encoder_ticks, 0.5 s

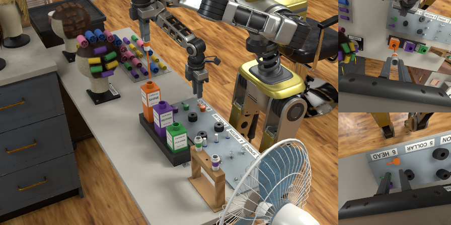R joints 89 30 -125 134 -116 66 -70, 246 -107 876, 0 0 -100, 0 100 0, 25. L joints 117 -13 -97 51 -61 96 -116, 444 -114 1183, -1 0 -100, 0 100 0, 20. Torso joints 470. Base. Camera 1038 1428 1979, -32 -76 -57, -90 44 -7
3066,2389,631,3570,728,2801,1249,25,3377,1900,942,2632,1354,3145,729,20,470,0,0,2048

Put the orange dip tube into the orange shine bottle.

3066,2389,631,3570,728,2800,1249,25,3369,1894,938,2630,1349,3134,730,17,470,0,0,2048
